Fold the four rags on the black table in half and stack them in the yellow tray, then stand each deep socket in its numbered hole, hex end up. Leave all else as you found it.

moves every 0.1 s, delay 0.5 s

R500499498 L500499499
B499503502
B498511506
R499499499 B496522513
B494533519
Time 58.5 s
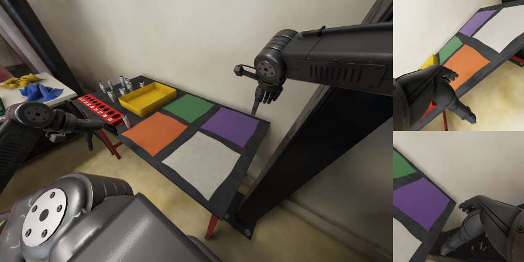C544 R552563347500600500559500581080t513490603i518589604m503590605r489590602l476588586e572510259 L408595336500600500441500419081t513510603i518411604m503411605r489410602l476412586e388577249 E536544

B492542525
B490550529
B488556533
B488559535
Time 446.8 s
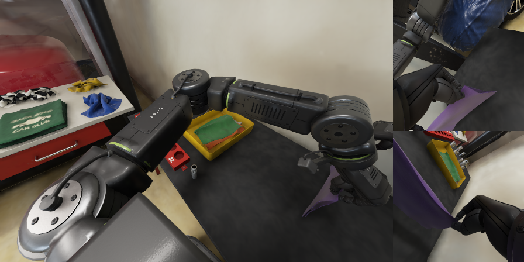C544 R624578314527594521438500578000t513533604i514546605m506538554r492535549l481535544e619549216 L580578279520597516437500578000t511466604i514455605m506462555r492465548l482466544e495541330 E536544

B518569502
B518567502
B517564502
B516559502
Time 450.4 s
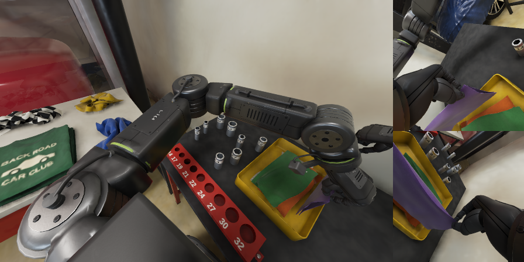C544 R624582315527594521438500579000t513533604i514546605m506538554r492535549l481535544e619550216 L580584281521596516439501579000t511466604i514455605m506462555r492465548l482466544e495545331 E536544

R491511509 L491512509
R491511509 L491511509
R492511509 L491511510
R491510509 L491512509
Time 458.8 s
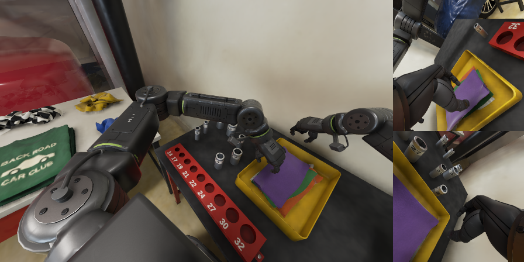C544 R602594340527594521439500579023t512515605i513564605m505537562r492534556l482533550e610555240 L557597310520597516439500579024t512486604i513436605m506463562r492466555l482467550e464556340 E536544

hold
hold
Lt500501500i500499500m499500501
Lt500506501i501493501m499499510
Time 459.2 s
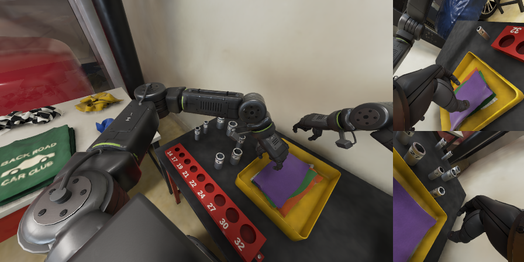C544 R602590339527594521439500579025t512513605i513566605m505537562r492534556l482533550e611553239 L557593310520597516439500579025t512487604i513435605m506463562r492466555l482467550e464554340 E536544

Lt500514501i504485501m498488530
Lt501520499i506480499m499469539
Lt501518498i505486499m500452532
Li504490498m501462515
Li502496499m502477502
Lm501489499
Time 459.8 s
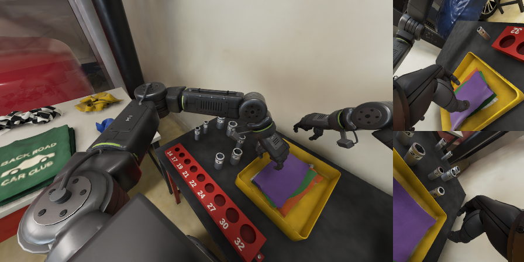C544 R602589339527594521439500579025t512513605i513566605m505537562r492534556l482533550e611553239 L557592310520597516439500579027t512488604i513433606m505463564r492466555l482467550e464554340 E536544

hold
hold
hold
B497502498
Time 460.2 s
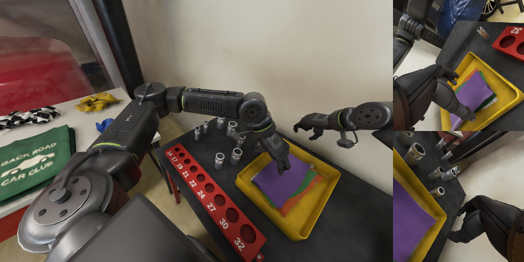C544 R602589339527594521439500579025t512513605i513566605m505537562r492534556l482533550e611553239 L557592310520597516439500579079t513509604i519413605m504421606r492466555l482467550e464554340 E536544

B487510492
B475520484
R495497497501500500500 L495497498 B464528478
B457533474
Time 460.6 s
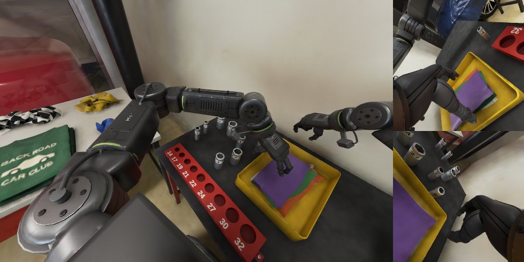C544 R602589339527594521439500579025t512513605i513566605m505537562r492534556l482533550e611553239 L557592310520597516439500579081t513510603i520411604m505411605r492466555l482467550e464554340 E536544

R497499499 B456534474
B461531476
B471523482
B484513489
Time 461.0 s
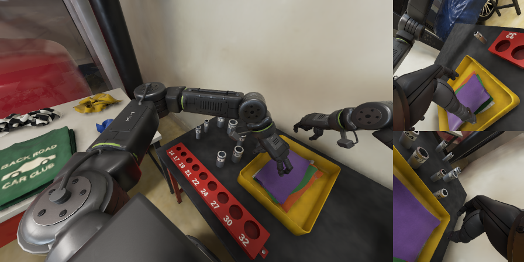C544 R601590339527594520439500579025t512513605i513566605m505537562r492534556l482533550e609553238 L557592309520597515439500579081t513510603i520411604m505410605r492466555l482467550e462553339 E536544

hold
hold
hold
hold
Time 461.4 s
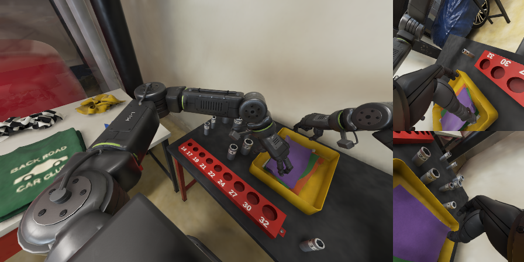C544 R602589339527594521439500579025t512513605i513566605m505537562r492534556l482533550e614553241 L558592310521597516439500579081t513510603i520411604m505410605r492466555l482467550e467554341 E536544

hold
hold
hold
hold
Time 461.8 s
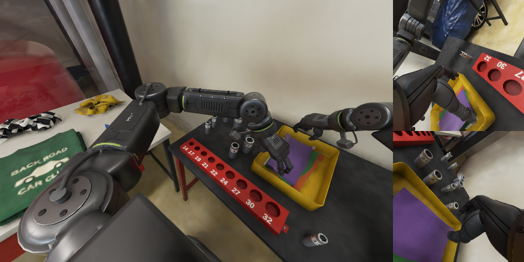C544 R602590339527594521439500579025t512513605i513566605m505537562r492534556l482533550e611553239 L558592310520597515439500579081t513510603i520411604m505410605r492466555l482467550e465554340 E536544

E490503
E465510
E433520
E408527
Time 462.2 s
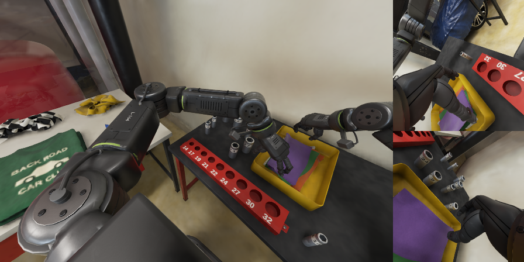C544 R602589339527594521439499579025t512513605i513566605m505537562r492534556l482533550e611553239 L557592310520597516439500579081t513510603i520411604m505410605r492466555l482467550e465554340 E536544

E402529
E419524
hold
hold
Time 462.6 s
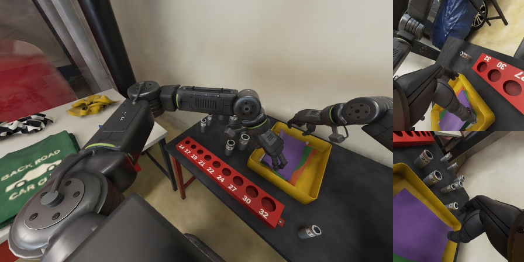C545 R594589346525594523434499575025t512513605i513566605m505537562r492534556l482533550e610553247 L552591314519597517433500575081t513510603i520411604m505410605r492466555l482467550e457553337 E532545

hold
hold
hold
hold
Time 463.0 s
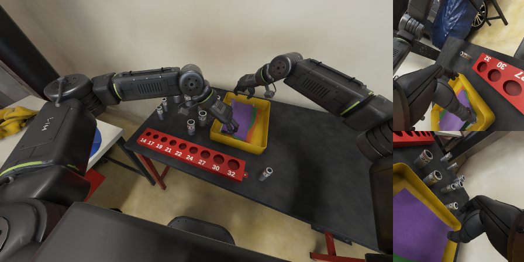C551 R545587374515594531411499545025t512513605i513566605m505537562r492534556l482533550e596551287 L517589329512597523411500545081t513510603i520411604m505410605r492466555l482467550e420551316 E511551

hold
R503499496 L498499503500497500500t500498501i500502501m500503500
R506498494500501500500 L495499507499495500500t500497501
R512498490500502500500 L492499514499490500500i500502501
R516498486499502501500 L489499519498487499500i500502500m500502500
R521497482499503501500 L486499525497483499500
R524497480498504501500 L483498529497480499500t500499500i500501500
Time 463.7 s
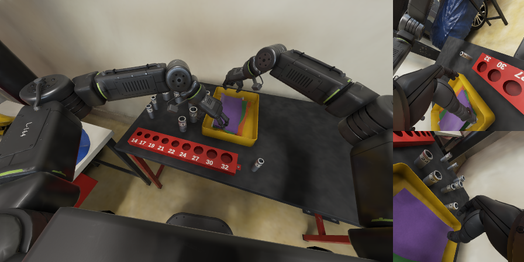C552 R538587376514594531409499541025t512513605i513566605m505537562r492534556l482533550e593550292 L512589330510597523409500541081t513510603i520411604m505410605r492466555l482467550e416551312 E508552

R526497478498504501500 L481498533497478499500i500497499m500501500
R527497477498504501500 L481498534497477499500t500498500i500498499m500501500
R528497477498504501500 L480499535497476499500t500495501i500497499m500502500
R528497477498504501500 L480499535497476499500t500490502i501500500m500505501r500500498l501500498
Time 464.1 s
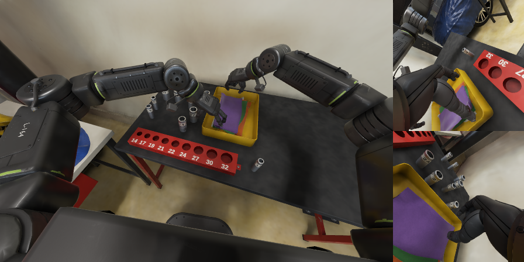C552 R541586374514594531409499542025t512513605i513566605m505537562r492534556l482533550e596550290 L510589333509597523406501533081t513508604i520414605m505413605r492466555l482467550e415550311 E508552

R528497477498504501500 L480499535497476499500t500499500i501498499m500501500r499500500l501500500
R528497477498504500500 L480498534496477499500t500496500i500497499m500502500
R528497477498504500500 L480498535496477499500t499504499i500496499m500499500r500500501l500500501
R528497477498504501500 L480498534496477499500i500498499m500501500
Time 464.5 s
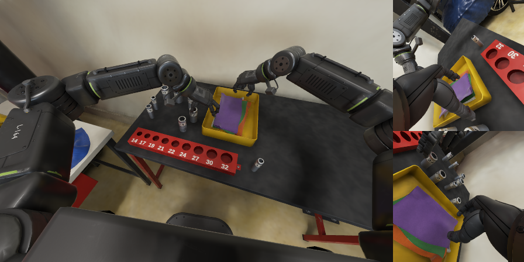C552 R548586368514595529411499546025t512513605i513566605m505537562r492534556l482533550e604550284 L505589343505598521401503511078t513506604i519417606m505415605r492466555l482467550e412550310 E508552

R528497477498504501500 L480499535497476500500
R528497477498504501500 L480499534497476500500t500501500i500501499
R528497477498504501500 L480499535497476500500t500498500i500498499m500501500
R528497477498504501500 L480498535497477499500t500492501i500501500m500503500r500500499l500500499e507494503
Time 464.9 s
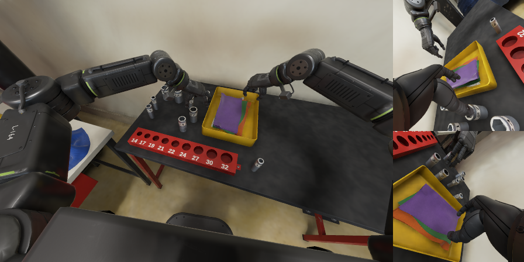C552 R557585361514595527413499550025t512513605i513566605m505537562r492534556l482533550e611551277 L498588354501598517401504485070t513501605i520419607m505417605r491466555l482467550e410550309 E508552

R528497477498504501500e513499474 L480498535497477499500t501500500i501500500m500501500r500501500l500501500e506495502
R528497477498504501500 L481498534497477499500t500496501i500504501m500503500r500500499l500500499e511493505
R525497478498504501500 L483497530497476499500t500502499i500501500m501500500r500500501l500500501e511494505
R524498480498504501500 L485498526497477499500t500499500m500501500
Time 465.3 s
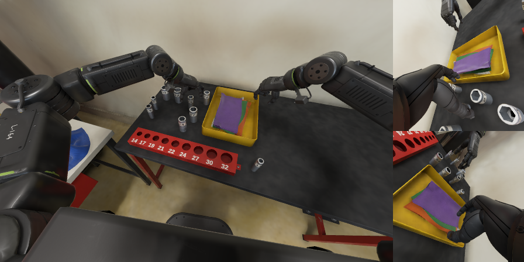C552 R566584354515596525416499554025t512513605i513566605m505537562r492534556l482533550e617551269 L492588365498599513408503461073t512504605i520418606m505418605r492466555l482467550e410549309 E508552

R524497478497505501500 L487499525498478499500t500495500i500502500m500503500r500500499l500500499
R528498475497505501500 L486501526498480499500t500502500i500500499m499500500r499500500l501500500
R532498469497506501500 L485503531499482499500t500497500i500501500m500502500
R535499464498507502500 L484505535499483499500t500503499i500501500m500499500r500500501l500500501
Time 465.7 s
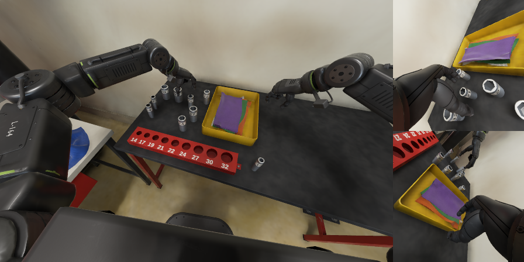C552 R575582347514596522418499557025t512513605i513566605m505537562r492534556l482533550e621550260 L486587376497600508421502439069t513500605i520418606m505420605r492466555l482468550e412546310 E508552

R537499461498508502500 L485507536500484498500i500501500
R537499460497508502500 L486508533500483498500i500499500
R536499461497509502500 L489508529500482498500t500501500i500501500
R535499462496509502500 L490509525500481498500i500501500
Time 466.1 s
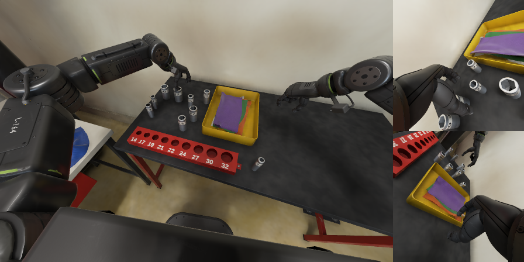C552 R583581341514597519421500561025t512513605i513566605m505537562r492534556l482533550e625549252 L481586385497600503438500422064t513497605i520420606m505422605r492466555l482467549e416545312 E508552

R535499462497509503500 L492511520500485498500
R535499462497508502500 L493513516500491499500
R533499463498508502500 L495516511
R528499466498507502500 L496518507
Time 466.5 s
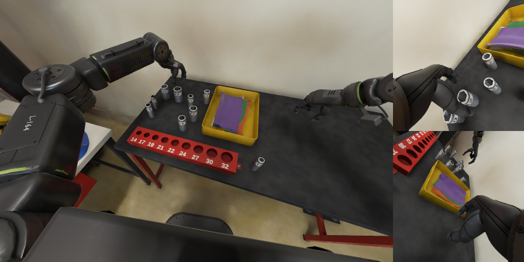C552 R594581329514598516426499567025t512513605i513566605m505537562r492534556l482533550e628550238 L477588396498600501453500412066t513500604i520421605m505422605r492466556l482467550e422546315 E508552

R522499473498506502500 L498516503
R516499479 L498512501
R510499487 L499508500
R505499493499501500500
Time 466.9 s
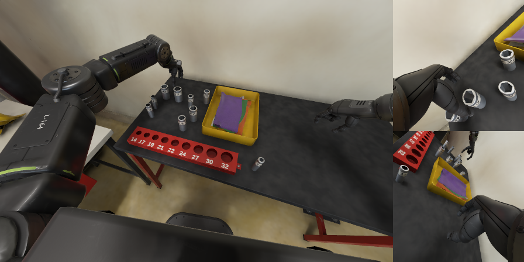C552 R604581319513598512432499573025t512513605i513566605m505537562r492534556l482533550e628549224 L474591403500600500468500405066t513500605i520422605m505422605r492466556l482467550e428548317 E508552

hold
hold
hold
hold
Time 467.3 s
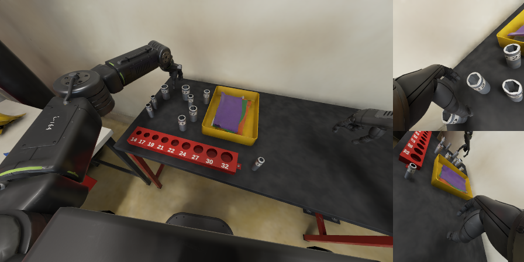C552 R614581309511599509438499579025t512513605i513566605m505537562r492534556l482533550e627549214 L473597405500600500470500405066t513500605i520422605m505422605r492466556l482467550e430551317 E508552

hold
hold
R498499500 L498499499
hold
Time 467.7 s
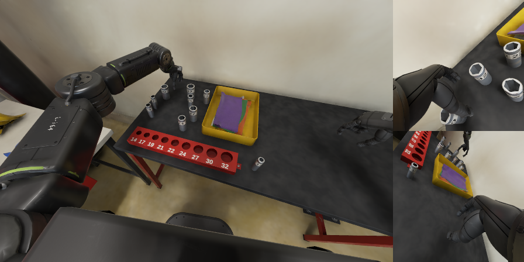C552 R615581307511599508439500579025t512513605i513566605m505537562r492534556l482533550e627548213 L473598406500600500470500405066t513500605i520422605m505422605r492466556l482467550e430551317 E508552

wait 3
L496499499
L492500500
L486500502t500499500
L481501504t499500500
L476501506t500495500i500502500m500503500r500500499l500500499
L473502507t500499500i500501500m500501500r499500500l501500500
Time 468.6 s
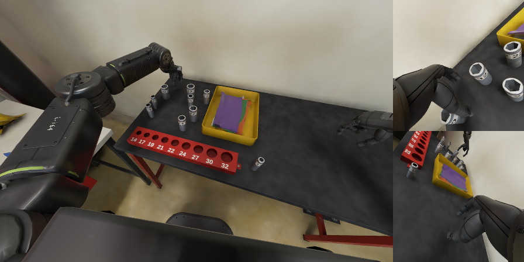C552 R615581307511599508439500579025t512513605i513566605m505537562r492534556l482533550e627548213 L473598406500600500470500405066t513500605i520422605m505422605r492466556l482467550e430551317 E508552

L471502507t500495500i500502500m500502500r500500499
L470502507t500499500i500499500r500500501
L472502507t500501500i500501500m500500499
L475501506i500500499m500499500
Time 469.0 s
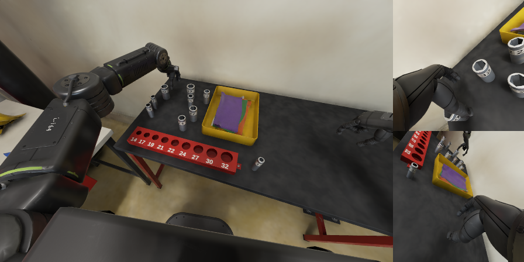C552 R615581307511599508439500579025t512513605i513566605m505537562r492534556l482533550e627548213 L469598407500600500470500405066t512500605i520422605m505422605r492466556l482467550e429552317 E508552

L480501505i500501500m500499500
L485501503500499500500
L490501501
L494500500
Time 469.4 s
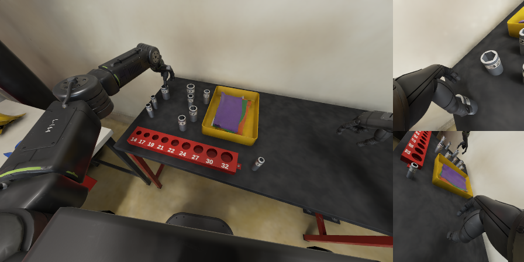C552 R615581307511599508439500579025t512513605i513566605m505537562r492534556l482533550e627548213 L460599409500600500470500405060t513496605i520423605m505424605r492466556l482467550e428553317 E508552

hold
hold
Li500499500
hold
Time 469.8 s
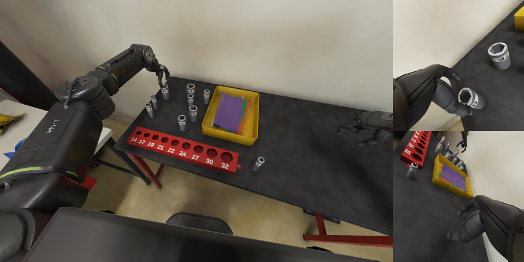C552 R615581307511599508439500579025t512513605i513566605m505537562r492534556l482533550e627548213 L454599411500600500470500405062t512498605i520424605m505423605r492466556l483467550e429554317 E508552

Li501500500r500500499
L500501499i500501500m500501500
L499504499i500499500
L499508499t500495500i499502500m500503500l500500499
R499500499 L499512499t500501500i499500500m500501500l499500500
L499515499t500496500i500503500m500502500l500500499
L499517499t500501500i501500500m500499500l500500501
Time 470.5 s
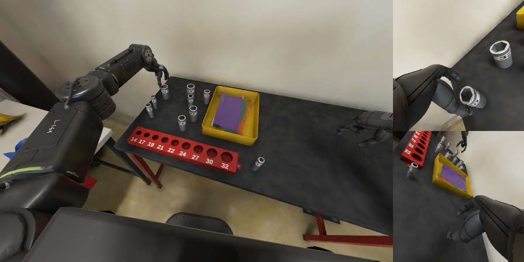C552 R615581307511599508439500579025t512513605i513566605m505537562r492534556l482533550e627548213 L453599411500600500470500404063t512498605i520423605m505423605r492466556l483467550e429554317 E508552

R499499499 L499517499501501500500
L499516499i500499500m500499500
L499513499
L500510499
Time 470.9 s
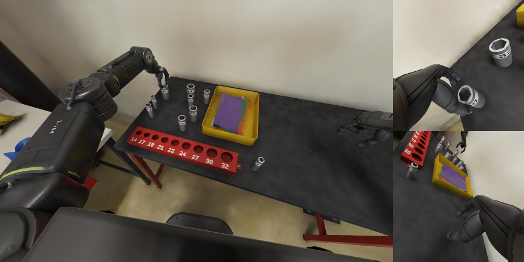C552 R615581307511599508439500579025t512513605i513566605m505537562r492534556l482533550e627548213 L453602412500600500470500404060t512497605i519424605m505425605r492466555l482467550e430555317 E508552

L500506499
hold
hold
hold
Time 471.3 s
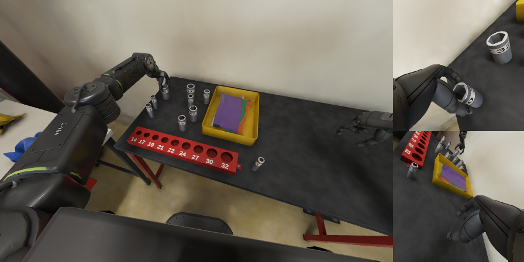C552 R615581307511599508439500579025t512513605i513566605m505537562r492534556l482533550e627548213 L453607412500600500470500405060t512497605i520424605m505424605r492466555l482467551e431558317 E508552

L499499498t500498500i500502500m500503500
Lt500497500i500501500m500502500l500500499
Lt501485499i500507500m500508499r500500499l500500498
Lt500498500i500503500m500502500r500500501l501500500
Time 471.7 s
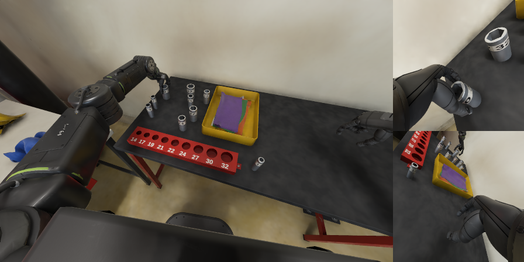C552 R615581307511599508439500579025t512513605i513566605m505537562r492534556l482533550e627548213 L454610412500600500470500405060t512497605i520424605m505424605r492466555l482467551e432559317 E508552

Lt501488499i500507500m500507499r500500499l501500499
Lt500505500i500499500m500499501r500500501l500500501
Lt500501500i500502500m500501501
Lt499503500
Lt500497500i500502500m500503500
Lt500496500
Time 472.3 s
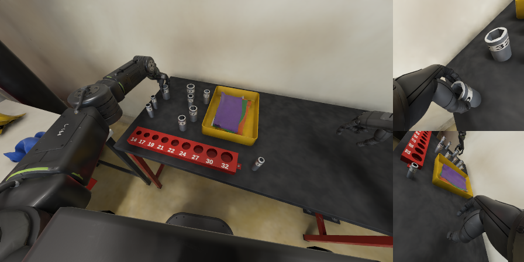C552 R615581307511599508439500579025t512513605i513566605m505537562r492534556l482533550e627548213 L453610412500600500470500405047t513489605i520429605m505430605r492466555l482467549e431559317 E508552

Lt501484498i500507499m500508498r500500498l501500498
Lt500498500i500501500m500502500r500500499l501500500
Lt500488498i500505499m500505499r500500498l500500499
Lt501479495i499509499m500510497r500500498l500500498
Lt503467489i499516497m500516495
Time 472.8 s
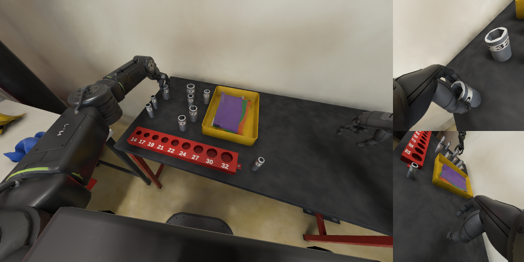C552 R615581307511599508439500579025t512513605i513566605m505537562r492534556l482533550e627548213 L453610412500600500470500405046t513490605i520431606m505431606r492466556l482467550e431559317 E508552

Lt503470490i499513497m500515495r500500498
Li499514497m499516496r500500498l501499498
Lt502476494i498511498m499513497r500500498
Lt501483496i499508499m500510498r500500498l501499498
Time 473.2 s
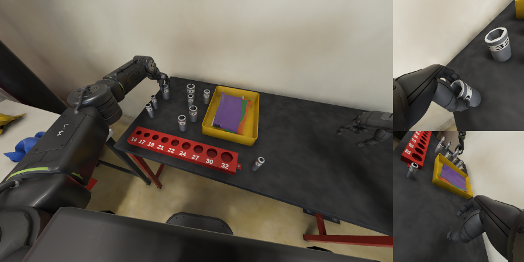C552 R615581307511599508439500579025t512513605i513566605m505537562r492534556l482533550e627548213 L453609412500600500470500405038t513485604i520435605m505435605r492466554l482467550e431559317 E508552

Lt500487497i499505499m500507498r500500498l500500498
Lt500490499i500503500m500505499r500500498
Lt500493499i500502500m500504499r500499498l500500498
Lt500494499i500501500m500503499l500499499
Lt500496499i499500500m500502500r500498500l500499500
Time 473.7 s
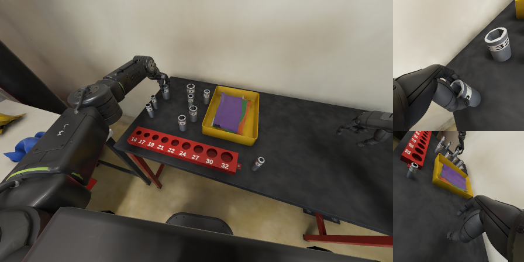C552 R615581307511599508439500579025t512513605i513566605m505537562r492534556l482533550e627548213 L453609412500600500470500405034t513484604i520437605m505437605r492466551l483466546e431559317 E508552

L499500498r500499502l500500502
L499500497t500492499i500501500m500503500e498496500
L499500496t500487498i500504499m500505499l500500501
L499499496t501483497i500506499m500507498r499500499l500500499
Lt500485497r499500498
L499499497t500486497l500499498
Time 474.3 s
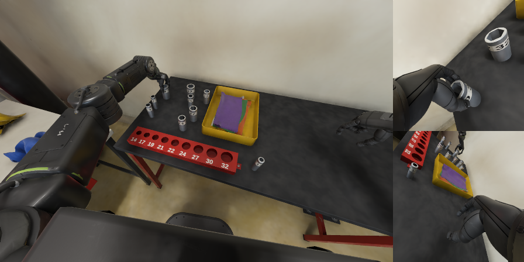C552 R615581307511599508439500579025t512513605i513566605m505537562r492534556l482533550e627548213 L453609412500600501470501405037t513486604i520437605m505437605r492465549l482466544e431559317 E508552

Lt500488498i499505499r500499498
Lt500490498i499504499m500506498
Lm500506499
L499499498t500491499i500504500
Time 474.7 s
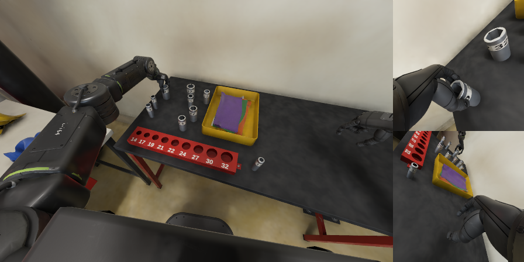C552 R615581307511599508439500579025t512513605i513566605m505537562r492534556l482533550e627548213 L453610411500600501470501405035t513484604i520437605m505436605r492465550l482466545e430558317 E508552

Lt500489498i500505499m500507498
Lm500508498
Lt501486497i499507499m500509498
Lt502475493i498512498m500514496r500500501
Lt503464486i498518496m500520493
Lr500500499
Lt503464486i498518496r500500499
Lm499520493
